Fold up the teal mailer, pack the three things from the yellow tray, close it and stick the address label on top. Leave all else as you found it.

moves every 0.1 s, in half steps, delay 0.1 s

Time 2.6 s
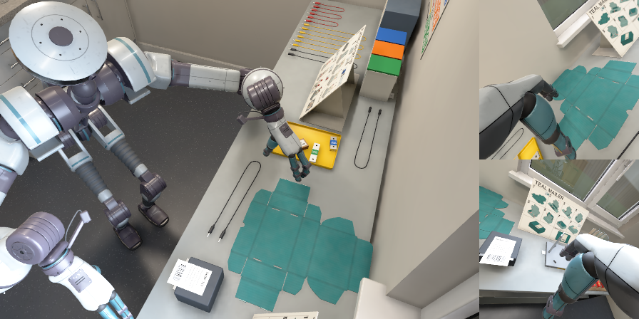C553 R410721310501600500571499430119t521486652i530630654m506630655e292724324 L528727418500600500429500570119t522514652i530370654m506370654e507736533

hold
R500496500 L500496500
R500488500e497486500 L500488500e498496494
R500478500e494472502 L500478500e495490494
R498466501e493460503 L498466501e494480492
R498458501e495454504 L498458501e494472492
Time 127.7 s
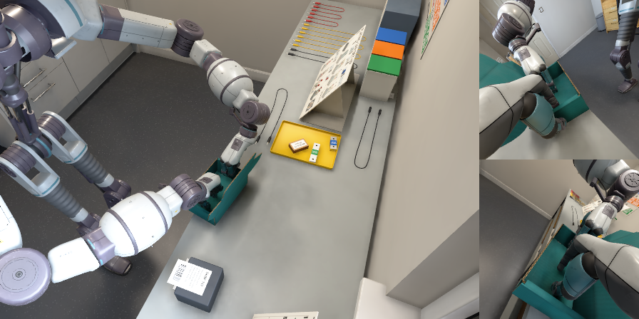C553 R466770411507600499551498586016t520533653i523583655m509554593e370690315 L485767440498600495556505583002t523459652i525427652m509444579e442694552

hold
hold
hold
Rt509498501
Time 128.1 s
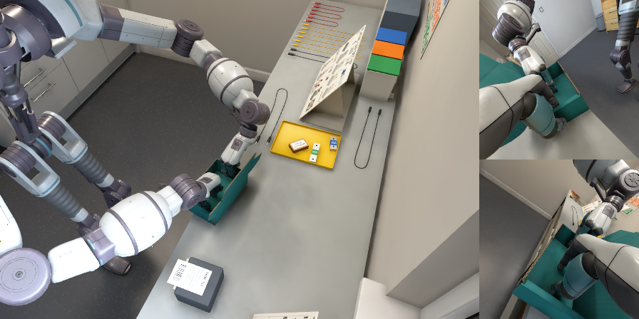C553 R466770411507600499551498586015t520533653i523583655m509554593e370690315 L485767440498600495556505583002t523459652i525428652m509444579e442694552

hold
hold
L500500497498500501500
L502500499
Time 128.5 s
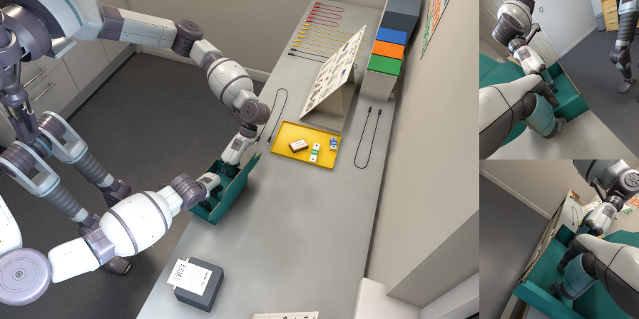C553 R466770411507600499551498586015t520533653i523583655m509554593e370690315 L486767440498600495556505583002t523458652i525428652m509444579e442694552

L503500500496500501500t503478492i501513495
L504498502t504476492i502516495
L504498502494500502500
L503496500493500503500
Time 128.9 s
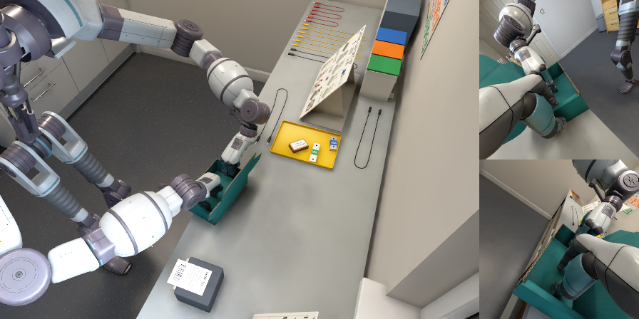C553 R466770411507600499551498586015t520533653i523583655m509554593e370690315 L486767441498600493556507583000t524457651i524428653m509444579e442695553

Rt509498500 L503496500491500505500t504477492i503518494
L503496500491500505500t504476491i503518493
L503498500490500503500
Rt509498501 L502496499490500503500
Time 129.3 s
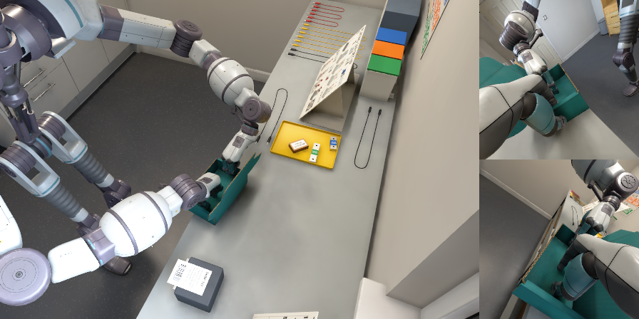C553 R466770411507600499551498586016t521533653i523583655m509554593e370690315 L486767441495599487556513582000t524455652i525431653m509444579e441696554

L502494499490500503500
L502494499491500505500
hold
Ri500501500 L502496499497500502500
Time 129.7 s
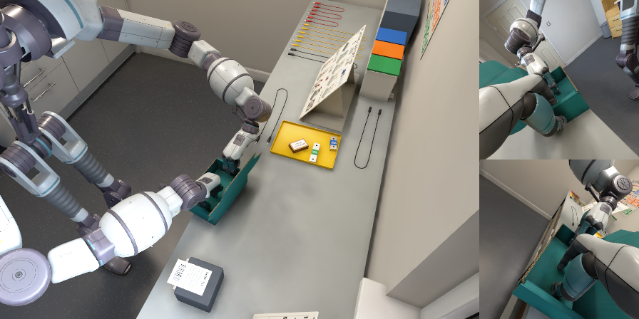C553 R466770411507600499551497586016t521532653i523583655m509554593e370691315 L486767441493598481555519581000t524455652i525431653m509444579e439697555

Rt509499502
hold
Rt509499502
Rt509499501
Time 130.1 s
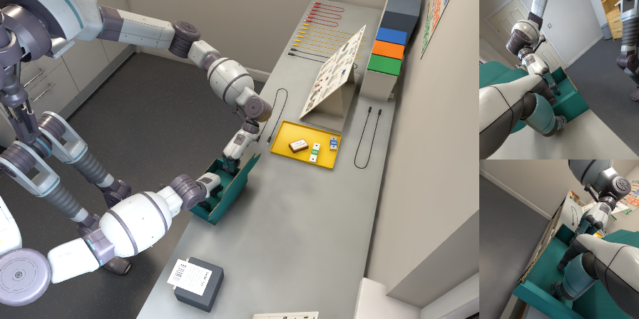C553 R466770411507600499551497586016t521533653i523583655m509554593e370690315 L486766441493598480555521581000t524454652i525430653m509444579e439698555

hold
L502498496504500499500t503481494i502513496
L501496494516500495500t503484495i501510497
L498494491525500490500t503487496i501508497
Rt508499501 L500494490528500488500t503488496i501507497
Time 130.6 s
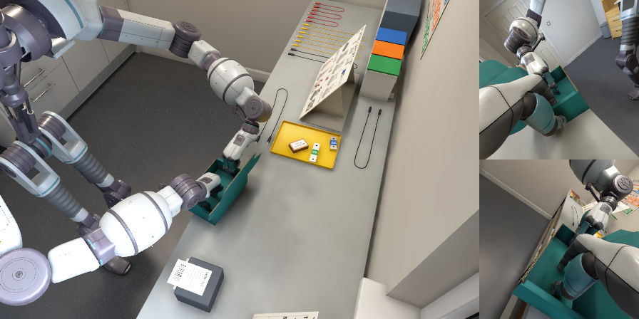C553 R466770411507600499551498586015t521533653i523584655m509554593e370690315 L486767441494599484556516582000t524454652i524430654m509444579e440697554

L501500492522500493500t502489496i500505498
L502506496512500496500t502490497i500504499
Rt508498501 L502512499504500499500
L502514499i500503499e503498498
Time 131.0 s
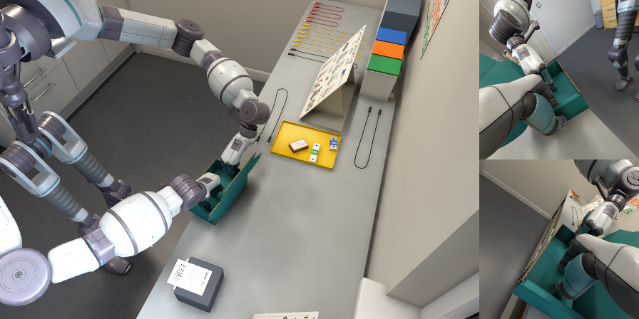C553 R466770411507600499551498586015t521533653i523584655m509554593e370690315 L486767441500600499556501583000t525455652i525430653m509444579e443694551

L502520499t501491498
L502522499
L502522499t501492498
L502526499
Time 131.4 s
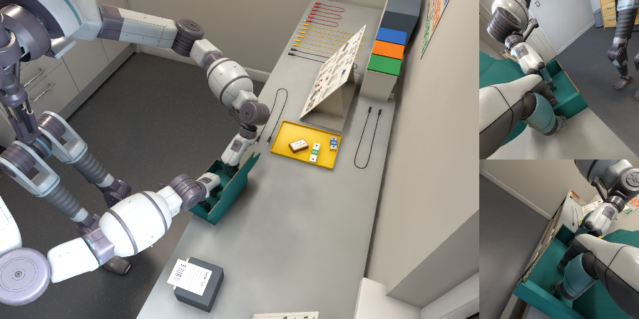C553 R466770411507600499551497586015t520533653i523584655m509554593e370690315 L486768441501600499556500583000t525455653i524429653m509444577e443693551

Lt498493498i501505499
L501526502
L501524502
Lt498492497
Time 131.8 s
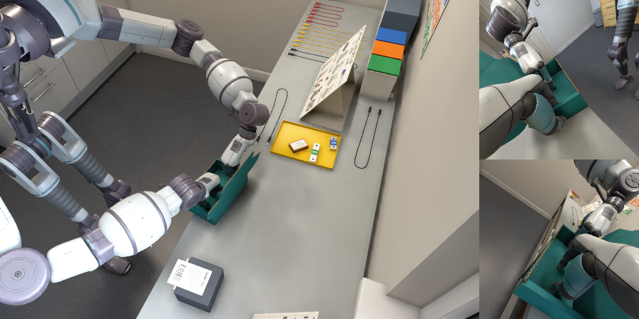C553 R466770411507600499551497586015t520533653i523584655m509554593e370691315 L486768441501600499556500583000t525456653i525430653m509444576e443694551

Rt509497501
hold
hold
hold
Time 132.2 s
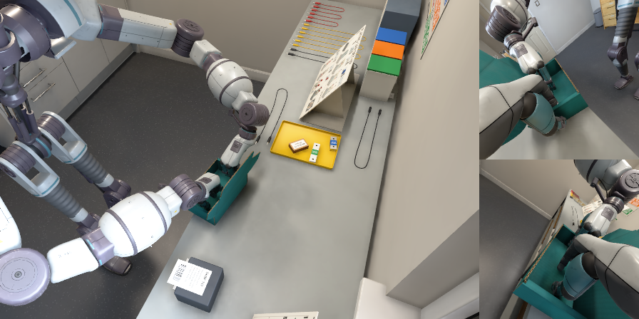C553 R466770411507600499551497586015t520533653i523584655m509554593e370691315 L486769441501600499556500583000t524456652i525431653m509444576e443694551

L504508502486498508500t499496499i500502499m500500502
L504498502474498513500t500500501i500501500m500500501
L505496503478498510500t500500499i500499500
L504498502488498504500t500499499i500498500m500500499
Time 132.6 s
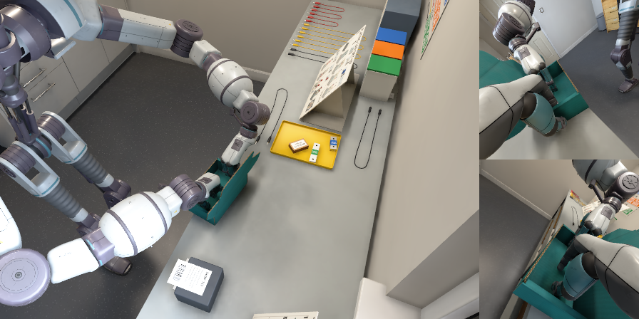C553 R466770411507600499551497586015t520533653i523584655m509554593e370691315 L486768441497600491556509583001t524458653i525431653m509443577e441696553

Lt500500499
Lt500501500i500498500m500500501
Lt499504500i499495500
L502496499t498509500i498490501m500504505
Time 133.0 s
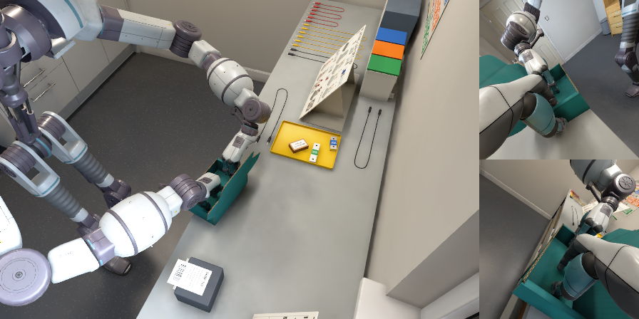C553 R466770411507600499551497586015t521533653i523584655m509554593e370691315 L486767441496599486555514582003t524459653i525429653m509443576e440696554

L503458500i498491501m500501506
L507418505t498502500i499496501m500501510e512462518
L523412522497500502500t499502500i500496500m500500506
L543438545491498505500t499503500i499496500m500500503
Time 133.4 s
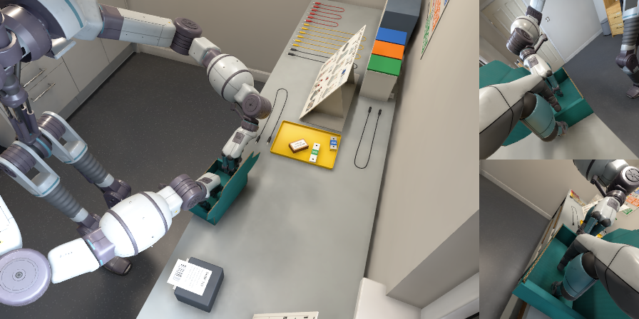C553 R466770411507600499551497586016t521533653i523584655m509554593e370691315 L486759441496599486555514583014t522467653i523419654m509446584e441693556

R494532502501500502500 L568466566482496509500m500500503
R496534501498500504500 L583480575478494510500
R497534502498502504500t508497502 L594496553478494515500i500499500m500500503
R496534501498502504500 L599504518481494518500m500500503e528514439
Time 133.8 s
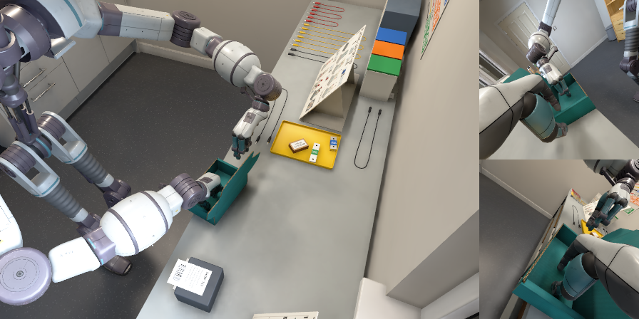C553 R466770411506600497551499586015t521533653i523583654m509554593e371690315 L497748452492597476552525582019t522470653i523415655m509446589e440690561

L599514477485496520500e547516399
L593518453488496517500m500499502e550512380
Ri499503501 L545516438494496512500
Rt507499500 L497508438
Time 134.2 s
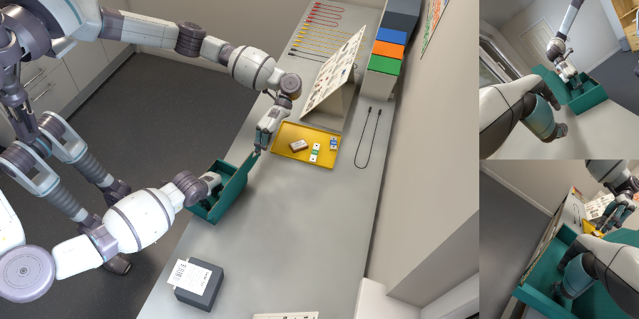C553 R466770412505600496551501586015t521532654i523582654m509554593e373690316 L516749451481591463545541579019t521470653i523414654m509446592e448693543

L460504463500498497500
R493536498i499504502 L447500488497496493500
Rt503502500 L433500510493492485500
Rt501503500i498507502 L426500516491490479500i499496501e436504615
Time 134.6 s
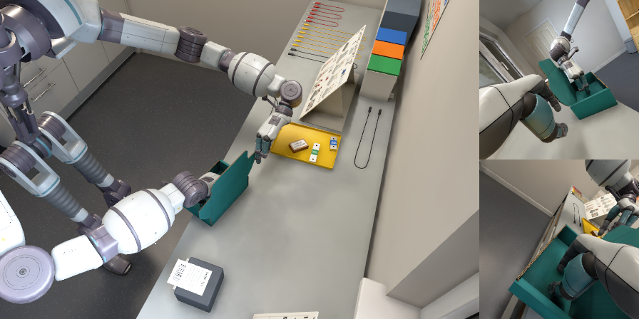C553 R466770411504600495551502586017t525529654i523579654m509554593e373690316 L512749443482590461543543579018t521470653i523417654m509445593e446695543

Rt501504500i499509502 L432496508487486474500e435500611
Rt500505500i498510502 L443496484483484473500e442504585
Rt499505499i498510502 L461498454482486474500e458516547
Rt499505499i498511502 L480498434483488475500
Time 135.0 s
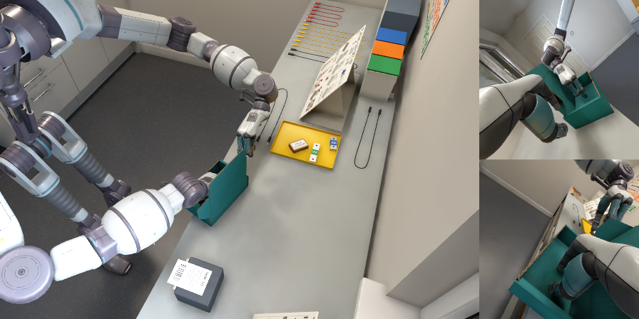C553 R466770411504600496552501586016t525530654i523579654m509554593e372690316 L498748443501589454543542580020t521470653i522413655m509445593e434696564

R496536501t498506499i498512502 L506506424488490482500
L523516430492494486500
Rt497506499i498513502 L522516454
Rt496506499 L508512484i499495500
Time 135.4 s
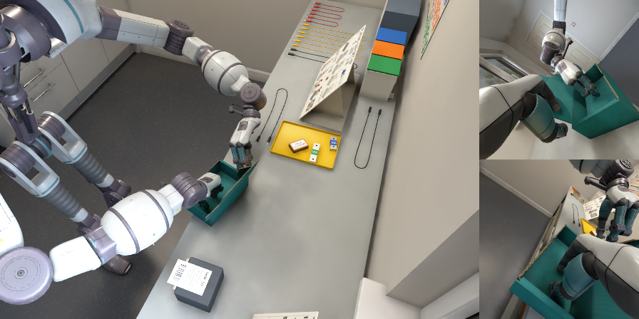C553 R466770411505600497552500585016t525531654i523580655m509554593e372690315 L498747430516583447544542579018t521470653i523417655m509445593e432701562

Rt496507499i498514502 L475504523506500501500i499495500
Rt496507498 L443498551512502503500i499495500e480460562
Rt496506498i498515501 L429492565515504503500e477444577
Rt497504499 L434490568518504503500
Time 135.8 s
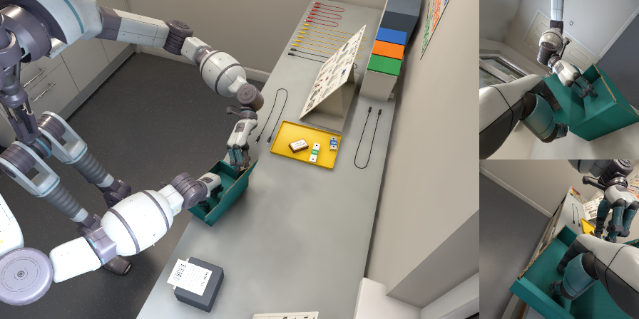C553 R466770411505600497552500585013t522534653i523580655m509554593e372690315 L493748432516585450544539581020t521470653i522413655m509445593e430699566

Rt500498501i498517502 L452492574524506504500i500501500
R497526502t500494501i497519502 L476486576528506503500i500503500
R494488502500500503500t500492501i497520502 L496490552520504502500
R494446499503502500500t500490501i497521502
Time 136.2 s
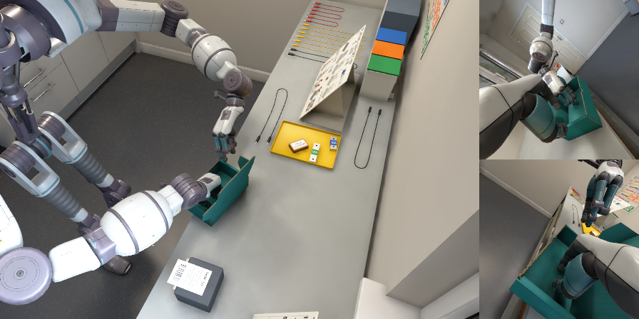C553 R466770411505600497552500585009t520538652i523581654m509554593e371690315 L482745447514592463546527584021t521470653i522412655m509445593e427687579

R500410487512508493500t501495501i499506501e470468463
R496402473522512485500t501499500i501490499e444468453 L497500493502500499500i500501500
R478432446524510486500i502486499 L473510460508500494500t500501500i500500501
R463458422520506487500 L455518421513502487500t501496500i501506499m500500499
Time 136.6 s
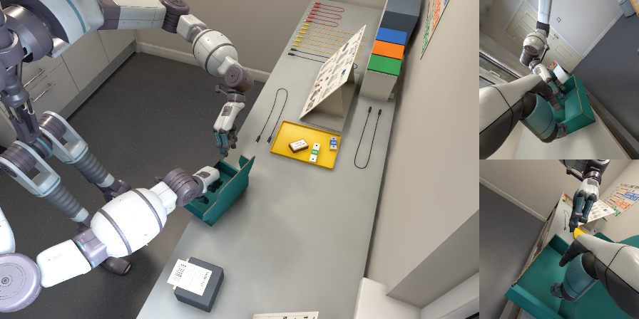C553 R466755409510599504556491583025t521529653i521596656m509554593e366686309 L483745450514593466546524585020t521470653i522414655m509445593e427685580

R453480402517504489500 L451534401516502485500t500500501i500502500m499500500e536526443
R449490395515502490500i500498500 L462550405517502483500t500498501i500501500
R447492392514500492500 L482570423516500488500t500494499i501507499m500500499
R451492393514500492500 L497588438514500489500t500498500i500501500m500500501
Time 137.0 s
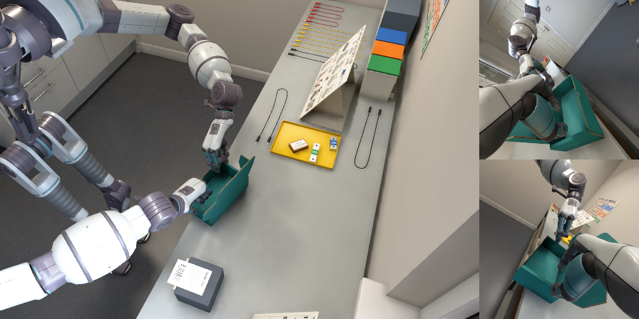C553 R458748392519597515557476579020t521530653i522587655m509554593e345682298 L475750433523594475549511586018t522469653i523417655m508445592e433689570

R481496403514502492500e423498480 L504590461512500493500i500498500m500500501
R518504411516504495500e463514499 L504578473
R559510420517504499500e507534515 L504566489503500498500
R577512430518504501500e533542525 L502554496
